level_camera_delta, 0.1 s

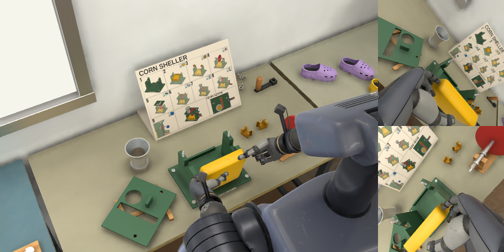R 185 1074 798, -87 48 -14, 28 69 66, 52, tips 15 1 125, 15 92 125, 6 43 74, -10 40 66, -21 39 60. L 81 1084 727, 50 33 80, 82 -49 -31, 52, tips 15 -2 125, 14 -94 125, 6 -44 74, -10 -40 66, -22 -39 60. Base. Camera 2071, 1 76 65, 100 -1 0

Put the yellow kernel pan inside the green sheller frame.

R497509493504499505485t500500500i501487501m500500500r500500500l500500500 L507509499507501502485t500500500i502514501m500500500r500500500l500500500
